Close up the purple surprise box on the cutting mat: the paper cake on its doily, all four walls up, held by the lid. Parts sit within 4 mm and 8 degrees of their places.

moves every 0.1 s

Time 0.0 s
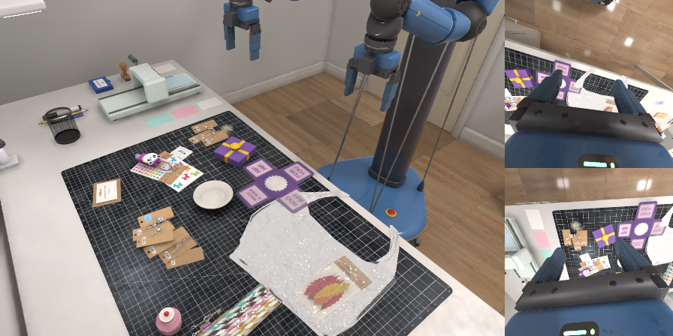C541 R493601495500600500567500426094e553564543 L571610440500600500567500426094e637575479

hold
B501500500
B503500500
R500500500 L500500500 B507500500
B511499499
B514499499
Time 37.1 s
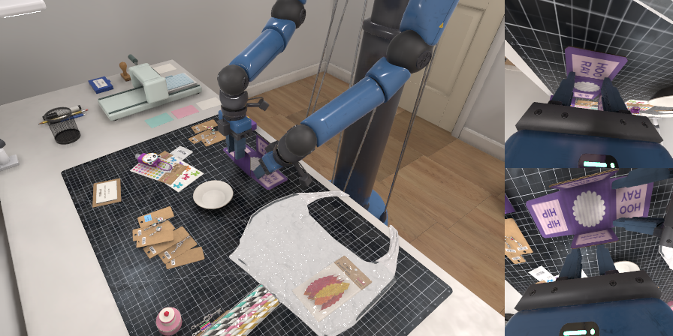C541 R489658450500600499559500419030e528580517 L508670444466582547419500442050e590580443

R518509513
R517514512
R514518510
R511520508
R507519504
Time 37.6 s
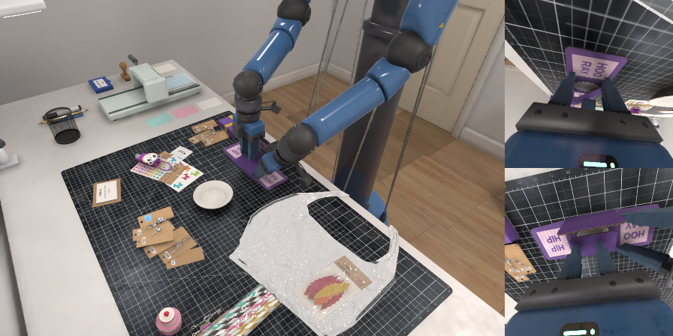C541 R498666456500600500559500419030e532581523 L508670444466582547419500442050e590580443

R503517502
R501510500
R500503500
hold
hold
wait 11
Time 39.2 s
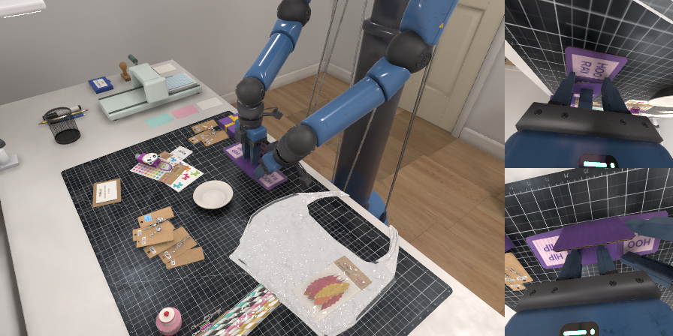C541 R499670457500600500559500419030e532581523 L508670444466582547419500442050e590580443

R498490499
R496479497
R492473493
R487473491
R483476488
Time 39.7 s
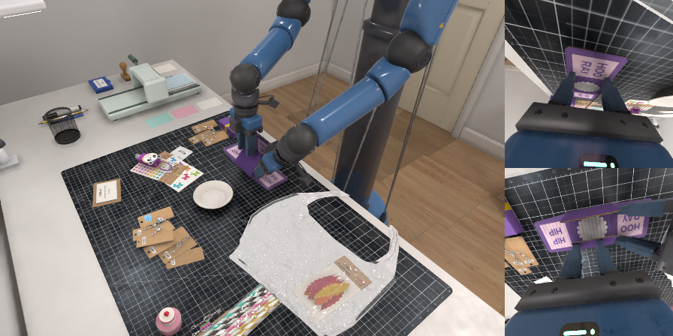C541 R494658454500600499559500419030e532581523 L508670444466582547419500442050e590580443

R483480487501498500540
R490480494501493500540
R498479503500486500540
R501487509500476500540
R501495510500469500540
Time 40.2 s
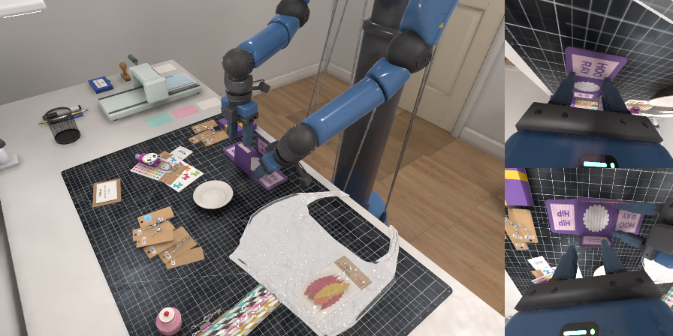C541 R491649454500600500579500439053e531581522 L508670444466582547419500442050e590580443

R500498511500466500540
R500499511500465500534
R500499510500465500500
R501499511501465500500
R500498511501466500500
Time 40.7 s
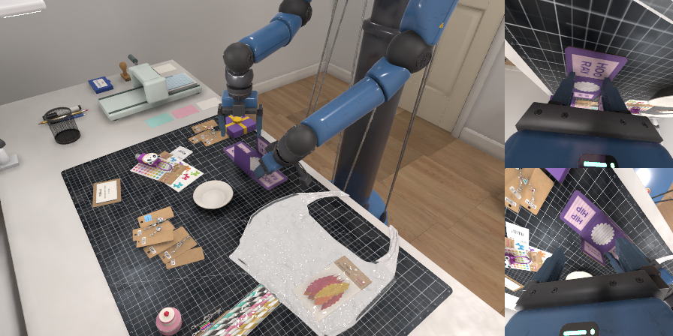C541 R492648460500600500600500501094e533582527 L508670444466582547419500442050e590580443

R500498511500466500500
R500498510500466500500
R500499510500467500500
R500499508500473500500
R500499505500482500500
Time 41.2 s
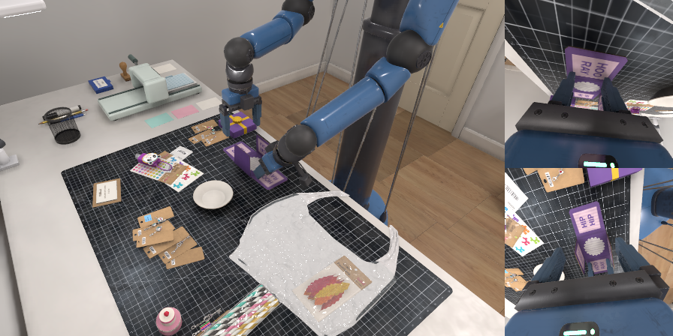C541 R492647465500600500583500555094e536582531 L508670444466582547419500442050e590580443

R500500503500491500500
hold
hold
R499500499
hold
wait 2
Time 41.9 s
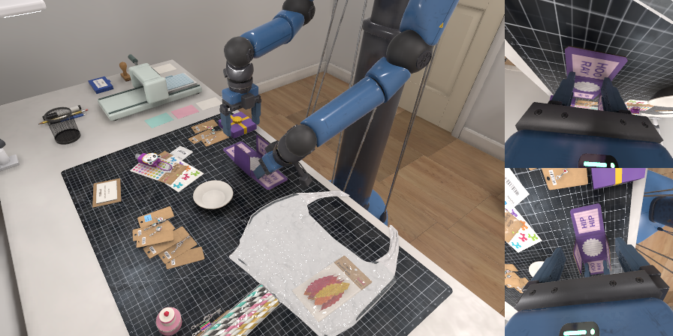C541 R492647466500600500581500559094e536582532 L508670444466582547419500442050e590580443

R493507509 L503494500499500499530
R486516518 L503480499
R485528522 L500462497
R487538521501500501500 L499453499500500500522
R492543514 L492458509
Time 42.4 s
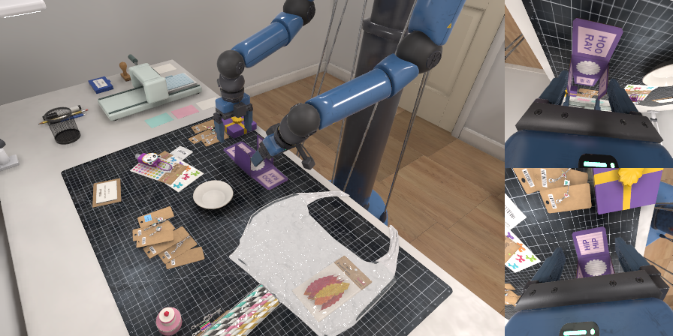C541 R485661475500600501581499559094e537582533 L509654444467582546419500441080e598581447

R497542504 L485471519
R499531500500500501500 L484490521
R500518499 L486505519
R500508500 L492511512
L498509504
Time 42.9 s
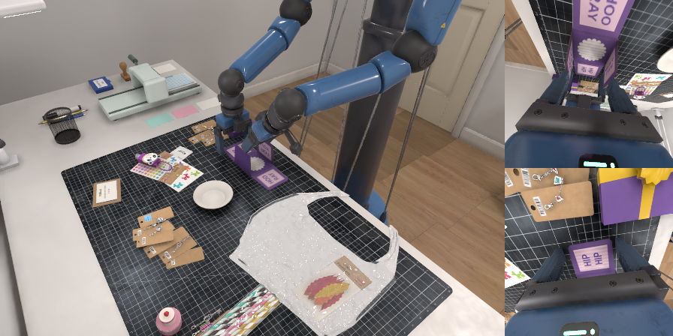C541 R485673475500600500581500559094e534582530 L502652453467582546419500442072e595581447

L501505500
R500502500 L502505500500500500504
hold
hold
hold
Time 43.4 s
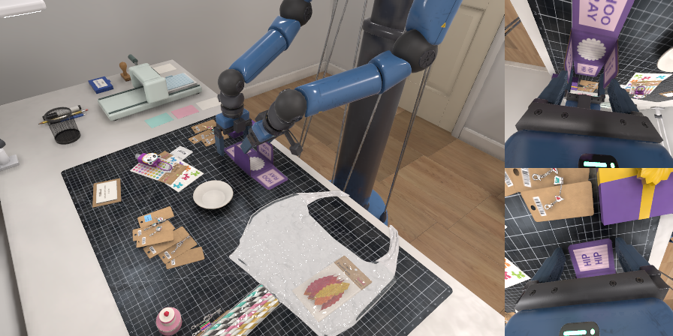C541 R485673475500600501581500559094e534582529 L502652453466582547419500442076e595581447

R500502500500500501481
hold
hold
hold
R500502500
hold
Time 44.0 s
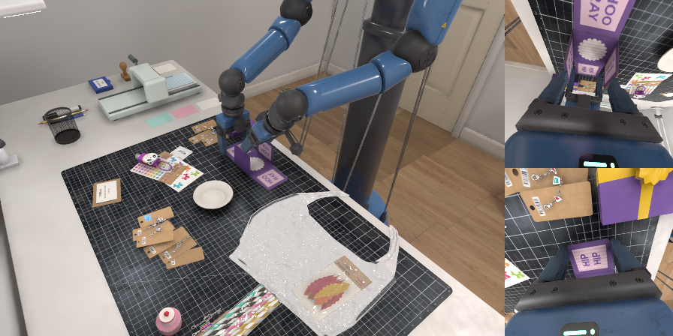C541 R485673476499600501581500559079e534582529 L502652453466582547419500442076e595581447

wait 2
R499500500
R499499500
R499496499
R500494499
R500491498
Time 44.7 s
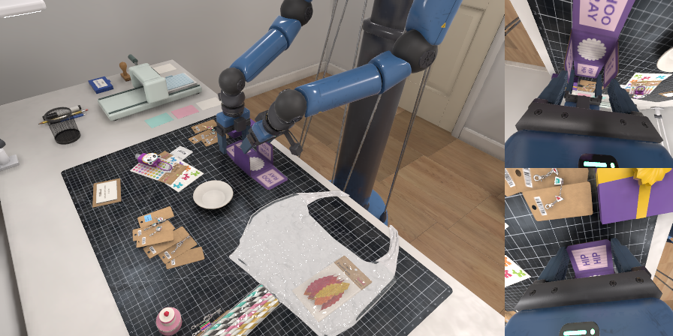C541 R485671476499600501581500559079e535582530 L502652453466582547419500442076e595581447

R501489497
R503487495
R505485492
R507486490
R507489489
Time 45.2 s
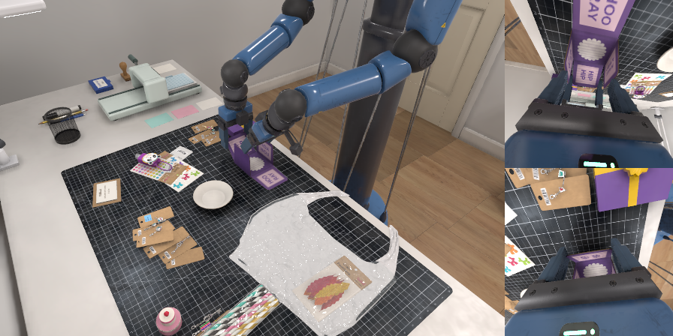C541 R487664473499600501581501559079e536582532 L502652453466582547419500442076e595581447

R506493490
R505496492500500499515
R503498495
hold
hold
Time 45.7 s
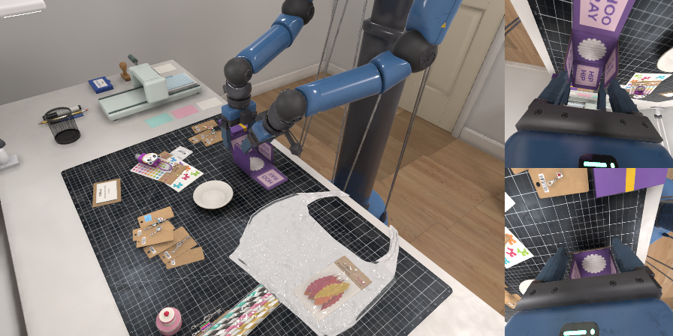C541 R490662469499600501581500559091e536582531 L502652453466582547419500442076e595581447

hold
hold
R499500501
R494495508
R487491517499500500460
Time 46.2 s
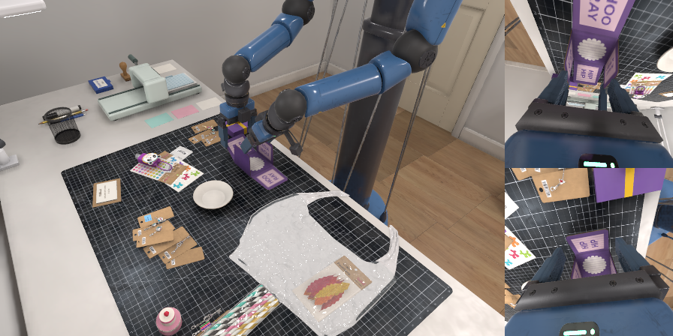C541 R488660472499600500581500559094e536582532 L502652453466582547419500442076e595581447

R481495526499500499460
R478504530500500499460
R485516519
R496523505500500501460
R502513496500500501460
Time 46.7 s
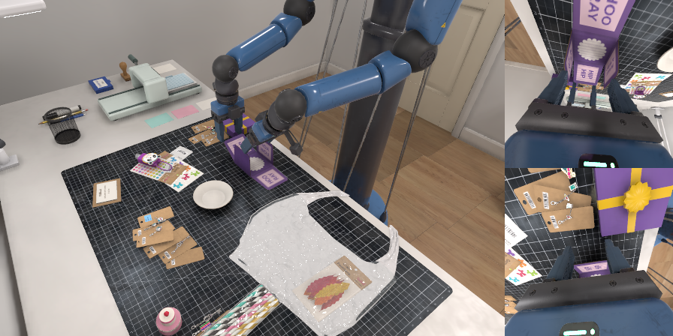C541 R481666481500600499581500559052e537582533 L502652453466582547419500442076e595581447

R505499492499500499472
R506490490496500497500
R508487489493500495500
R511488485490500492500
R513489481488500491500
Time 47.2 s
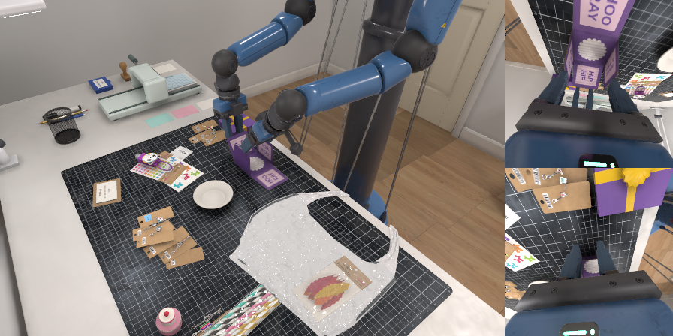C541 R486660474509599487581500559031e538582533 L502652453466582547419500442076e595581447

R514492479487500491500
R515495478487500491500
R514497479488500491500
R513499481488500491500
R513504481488500491500
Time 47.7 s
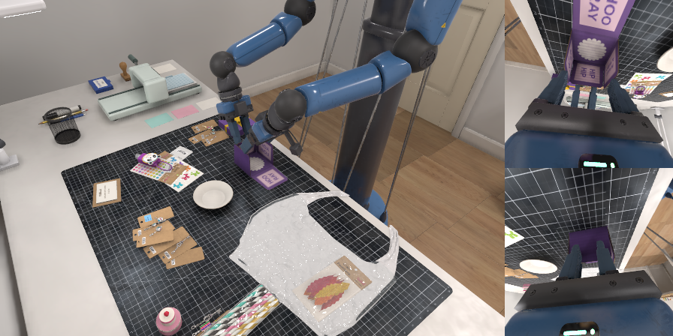C541 R494658463526590465581500559031e538582533 L502652453466582547419500442076e595581447

R513509481488500491500
R512512483490500493500
R510515486493500495500
R507516490
R504515494
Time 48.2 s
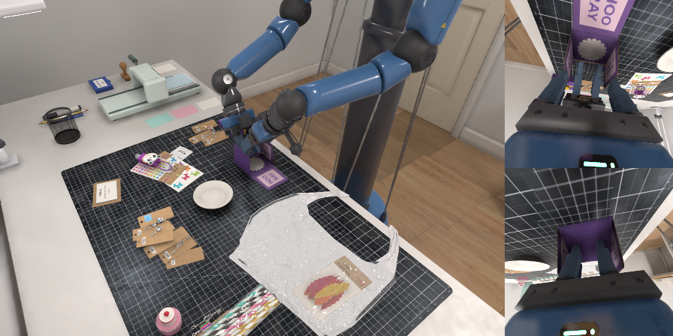C541 R500666455534582454581500559030e534582530 L502652453466582547419500442076e595581447

R502512497
R501509498
R500506499
hold
hold
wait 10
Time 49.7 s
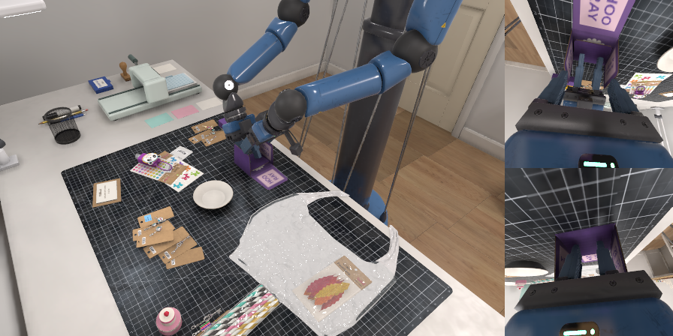C541 R500669455534582454581500559030e532582528 L502652453466582547419500442076e595581447

hold
hold
R499494500
R499487501
R496479505
R492473509
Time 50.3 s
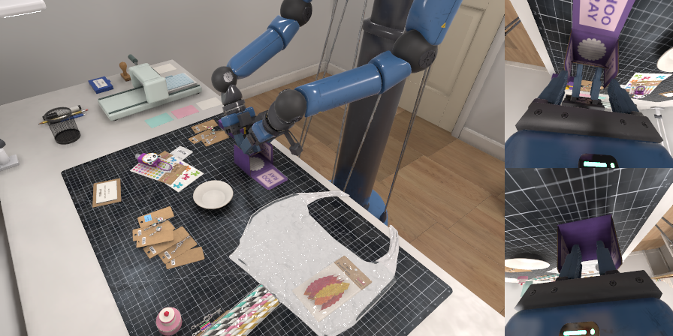C541 R499662457534582454581500559031e534582530 L502652453466582547419500442076e595581447

R489474515
R488478517500500500540 L502503500500500499518
R493478509500500500540 L504496497499500499500
R500478498500500500540 L508489491497500498500
R508488489500500499540 L517490476489500492500
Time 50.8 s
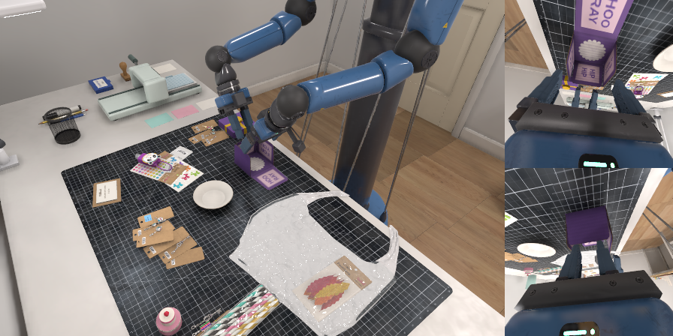C541 R496650460533582453581500559031e539582534 L505649450469585543419500442094e597581448

R512500485500500499540 L526498464481500486500
R508507489500500500540 L527511462478500484500
R503509497500500500540 L523523467478500484500
R500506500499500500537 L514533480481500486500
L506539491485500489500
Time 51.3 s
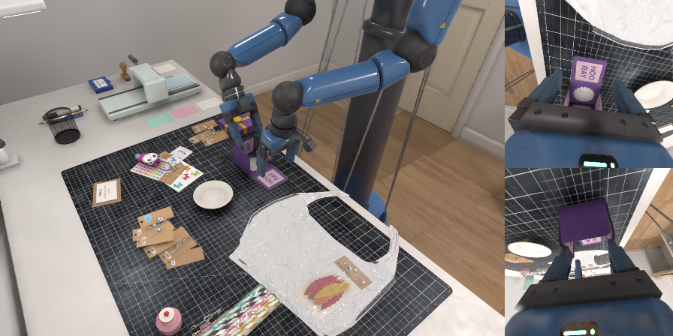C541 R499653457534582453581500559071e538582533 L516660434494599509419500441094e595581448

R499500501500500500500 L501538497489500493500
L500532500492500495500
L501522500496500497500
L501513500
L501506500
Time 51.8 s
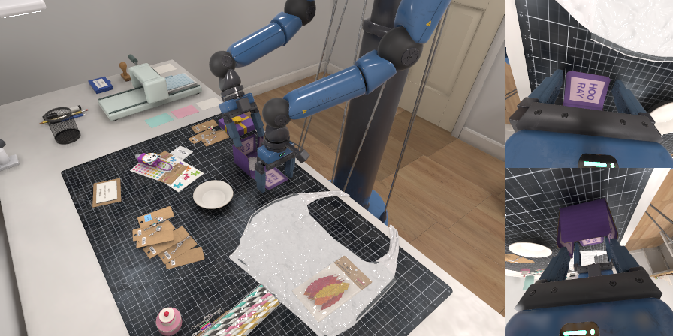C541 R499653457534582453581500559076e538582533 L516672433501600499419500441094e586579447

L501503500500500500482
hold
hold
hold
L502503501
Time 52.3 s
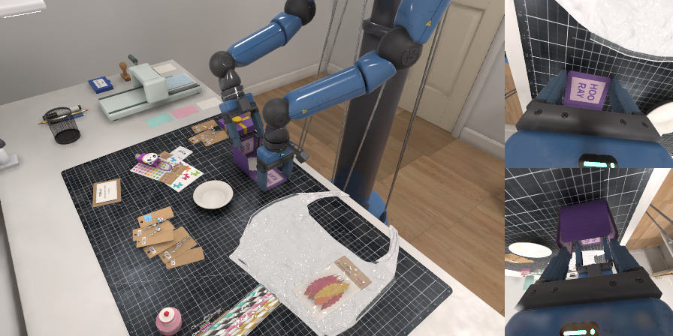C541 R499653457534582453581500559076e538582533 L515672433501600499419500441079e586579447

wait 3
R500500500
hold
R501500500
hold
hold
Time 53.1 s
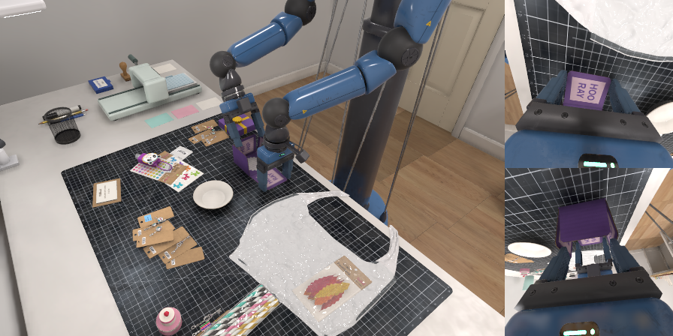C541 R499653457534582453581500559076e538582533 L515672433501600499419500441079e586579447

hold
L502501501
L501499501
R500499500 L501497501
L500494500
L500491501
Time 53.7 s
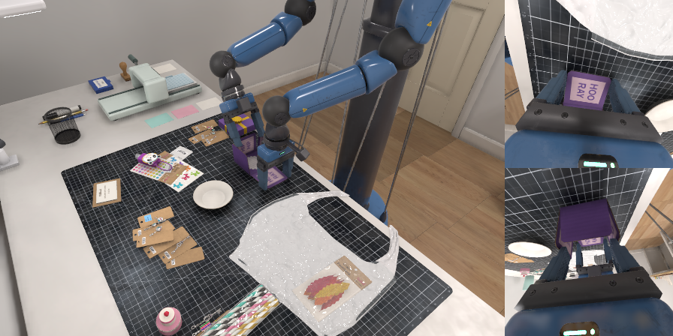C541 R499652457534582453581500559076e538582534 L516671434501600499419500441079e587580447

L498489503
L496487505
L495485507
L493486509
L492489510
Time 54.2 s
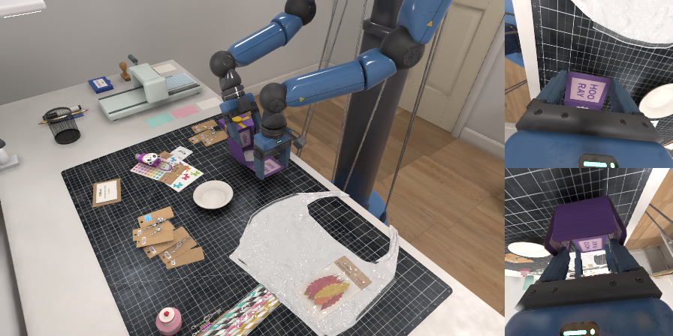C541 R499652457534582453581500559076e538582534 L513664437501600499419500441079e588580448

L493492510
L495495508500500500515
R500500500 L497497504
hold
hold
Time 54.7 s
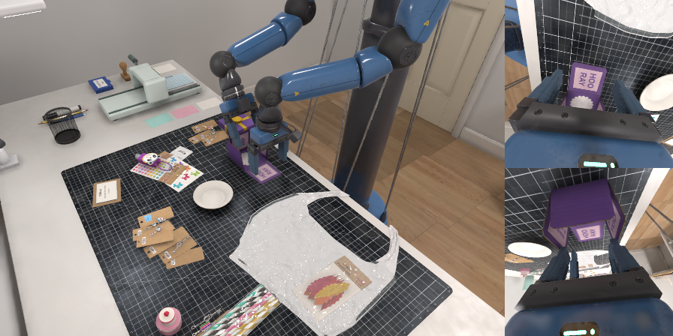C541 R499653457534582453581500559076e538582533 L511662440501600499419500441094e587580449

L502500499
L507495492
L512491483501500501460
L518495474501500501460
L523504470500500500460
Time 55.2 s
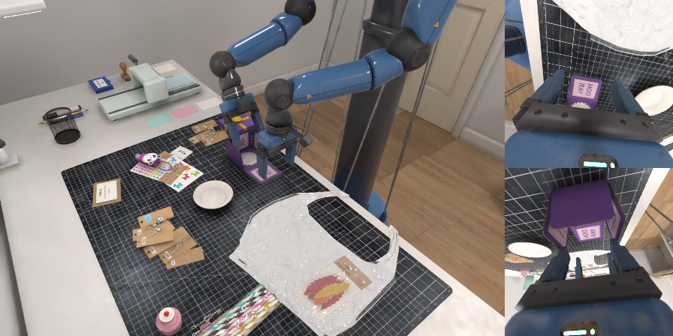C541 R499653457534582453581500559076e538582534 L517660431500600500419500441081e592581448

L515516480500500500460
L504523495500500500460
L496512504500500500470
L494498508501500501500
L493490510504500503500
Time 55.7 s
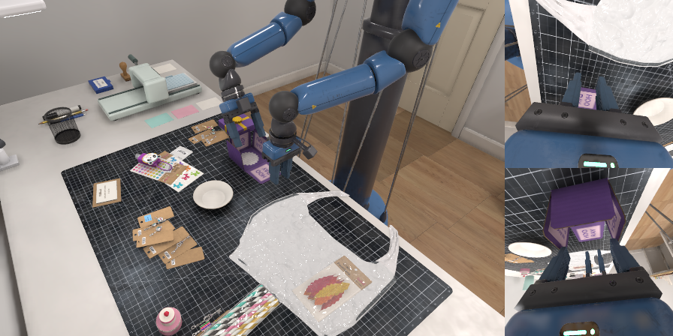C541 R499653457534582453581500559076e538582534 L518665430499600502419500441030e592581447

L493487512508500506500
L490487515510500508500
L487489518512500508500
L485491520512500509500
L484494521512500509500
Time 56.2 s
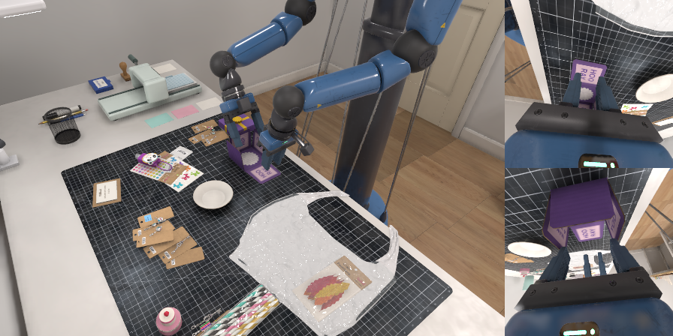C541 R499653457534582453581500559076e538582534 L512659440484596522419500441030e595581447

L485497521513500509500
L486500519513500509500
L487504519512500509500
L487508518512500509500
L488512516510500507500
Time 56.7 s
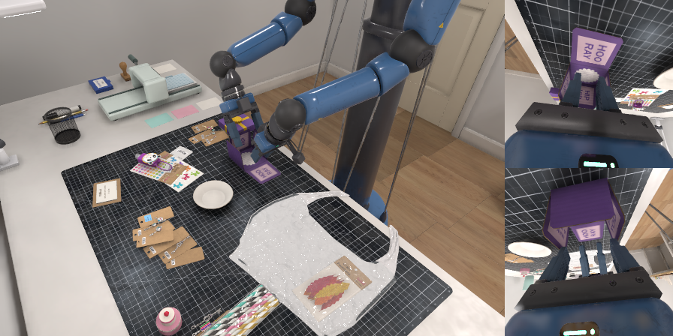C541 R499653457534582453581500559076e538582534 L504661450469585543419500441030e593581447

L490514514506500505500
L493515510503500502500
L495514506
L498512504
L500509502
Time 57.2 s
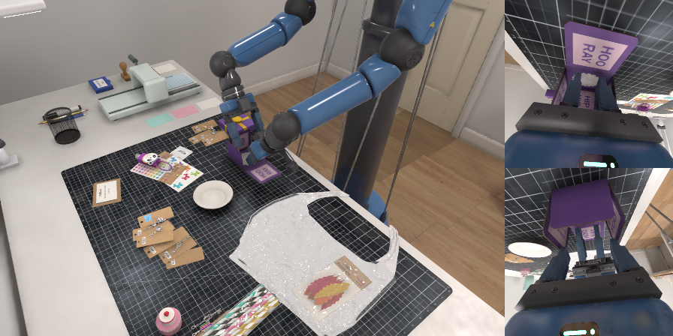C541 R499653457534582453581500559076e538582534 L501669454467582546419500441030e587579445

L500505500
L500501500
L500500500
hold
hold
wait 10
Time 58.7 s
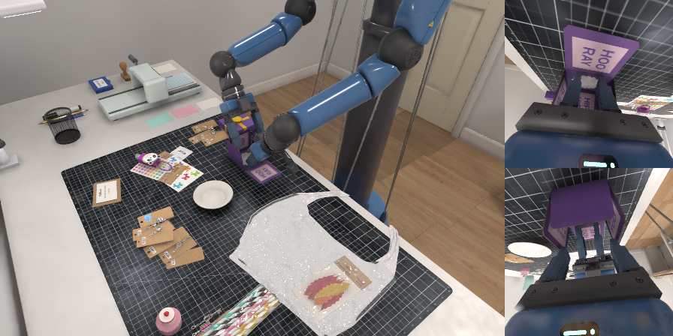C541 R499653457534582453581500559076e538582533 L501670454467582546419500441030e586579445

R500494500 L505494494498501499500
R499488501500500500503 L510488487496501498540
R496488507500501500500 L514485482494501496540
R493491512 L515485480490502493540
R491494514500501500500 L513491483485501489540
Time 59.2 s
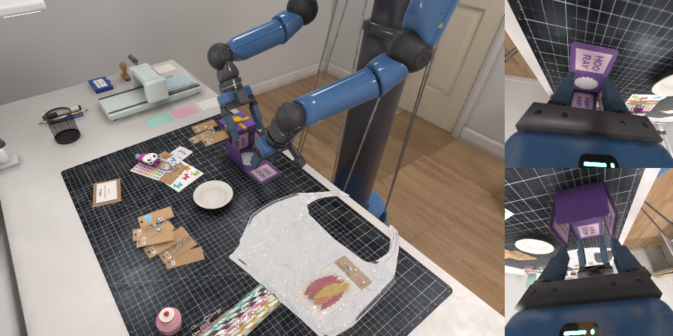C541 R497648461533582453582500558079e540582535 L507663446475590536418500443058e592581446

R491498513500502500500 L509498487481500486540
R494500508 L507500489480500486529
R498500503 L506499489480500487500
L506499491484500489500
L505499493489500492500
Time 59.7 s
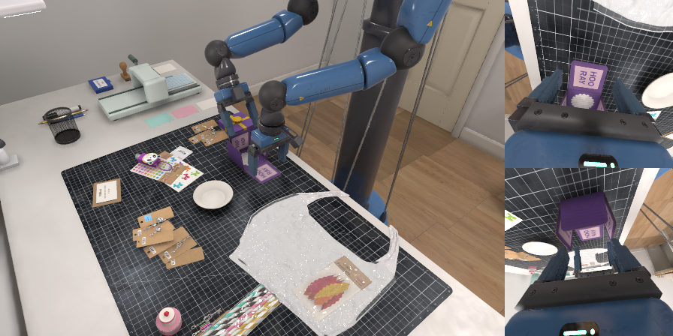C541 R495647464532582452583500556079e540582535 L511663440498600503418500443094e588580448

L503499497494500496500
hold
L500500500
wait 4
R500500500500500500515
hold
hold
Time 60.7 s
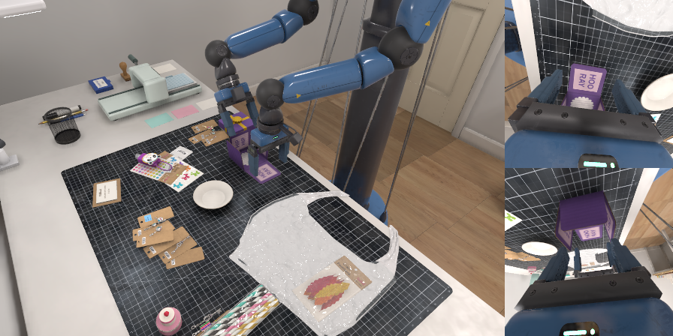C541 R495647463533582452582500557079e540582535 L511663440500600500418500443094e587580448

hold
hold
hold
R500503500 L501504500
R500510500 L501511500500500499500
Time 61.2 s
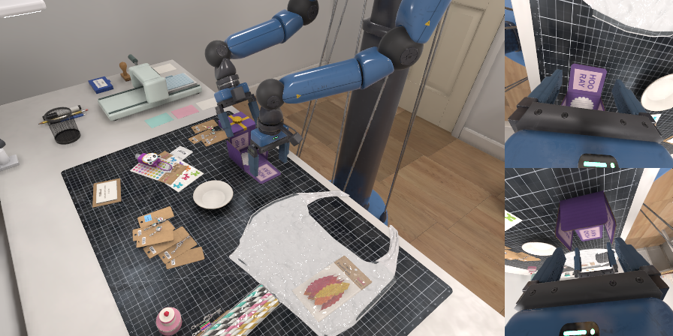C541 R495648463533582452582500557094e540582535 L511663440500600500418500443094e587580448

R500512500500499500500 L500517500499500499500
R500510500 L499520500
R500506500 L500518500
L500513500
R501503501 L500507500
